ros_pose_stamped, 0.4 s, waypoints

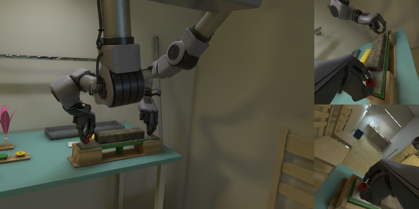R 415 -141 101, -5 6 -100, -98 20 6, 22, tips 15 28 124, 22 66 125, 5 64 125, -12 43 55, -28 40 51. L 415 139 100, 9 -2 -100, -64 76 -7, 22, tips 15 -28 124, 22 -66 126, 5 -64 126, -12 -43 56, -28 -40 51. Base. Camera -504 426 431, 82 -53 -20, -53 -84 7
right_pose: {position: {x: 0.4152, y: -0.1415, z: 0.1011}, orientation: {x: 0.632, y: -0.774, z: -0.039, w: 0.001}}
right_gripper: {position: 0.0221}
right_thumb: {thumb_x: 0.0153, thumb_y: 0.0281, thumb_z: 0.1240}
right_index: {index_x: 0.0222, index_y: 0.0660, index_z: 0.1251}
right_middle: {middle_x: 0.0050, middle_y: 0.0644, middle_z: 0.1246}
right_ring: {ring_x: -0.0118, ring_y: 0.0431, ring_z: 0.0554}
right_little: {little_x: -0.0277, little_y: 0.0399, little_z: 0.0505}
left_pose: {position: {x: 0.4147, y: 0.1394, z: 0.1001}, orientation: {x: -0.342, y: 0.939, z: -0.023, w: 0.038}}
left_gripper: {position: 0.0222}
left_thumb: {thumb_x: 0.0149, thumb_y: -0.0275, thumb_z: 0.1238}
left_index: {index_x: 0.0221, index_y: -0.0657, index_z: 0.1256}
left_middle: {middle_x: 0.0050, middle_y: -0.0639, middle_z: 0.1255}
left_ring: {ring_x: -0.0118, ring_y: -0.0428, ring_z: 0.0556}
left_little: {little_x: -0.0278, little_y: -0.0402, little_z: 0.0510}
base: {forward: 0.0000, left: 0.0000, turn_left: 0.000}

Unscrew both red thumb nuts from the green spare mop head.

right_pose: {position: {x: 0.4139, y: -0.1420, z: 0.1056}, orientation: {x: 0.252, y: -0.967, z: -0.036, w: -0.017}}
right_gripper: {position: 0.0323}
right_thumb: {thumb_x: 0.0154, thumb_y: 0.0228, thumb_z: 0.1246}
right_index: {index_x: 0.0223, index_y: 0.0711, index_z: 0.1252}
right_middle: {middle_x: 0.0050, middle_y: 0.0704, middle_z: 0.1246}
right_ring: {ring_x: -0.0117, ring_y: 0.0414, ring_z: 0.0620}
right_little: {little_x: -0.0266, little_y: 0.0376, little_z: 0.0579}
left_pose: {position: {x: 0.4154, y: 0.1404, z: 0.1064}, orientation: {x: 0.079, y: 0.996, z: -0.034, w: 0.020}}
left_gripper: {position: 0.0322}
left_thumb: {thumb_x: 0.0149, thumb_y: -0.0233, thumb_z: 0.1246}
left_index: {index_x: 0.0231, index_y: -0.0706, index_z: 0.1257}
left_middle: {middle_x: 0.0050, middle_y: -0.0699, middle_z: 0.1255}
left_ring: {ring_x: -0.0117, ring_y: -0.0402, ring_z: 0.0642}
left_little: {little_x: -0.0267, little_y: -0.0379, little_z: 0.0578}
